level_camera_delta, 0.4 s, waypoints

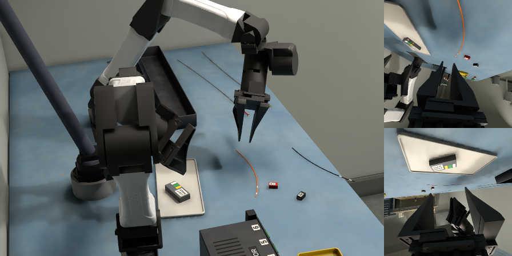R -70 740 1125, 58 72 39, -56 0 83, 73. L 98 747 1237, -16 75 -64, 99 16 -7, 22. Camera 831, -2 50 86, 100 4 0

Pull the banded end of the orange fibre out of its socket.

done
